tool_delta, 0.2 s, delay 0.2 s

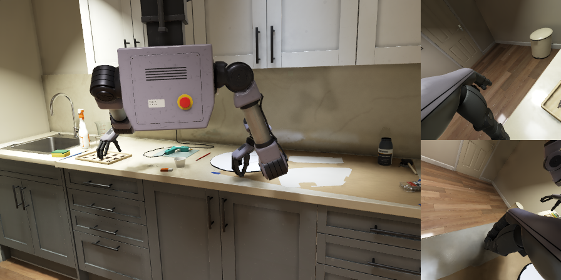R 118 504 1442, 0 100 0, -98 0 -22, 0, tips 15 44 124, 21 53 125, 5 51 125, -12 41 61, -27 39 55. L -551 444 1695, 0 100 8, 71 -6 70, 96, tips 15 12 123, 26 -105 124, 5 -106 125, -16 -106 122, -40 -102 103. Base. Camera 536, -1 23 97, 100 5 0

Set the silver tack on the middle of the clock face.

R500500491499500500500t500503499i500498499m500497499r500500501l500499501 L500500500 B500500500
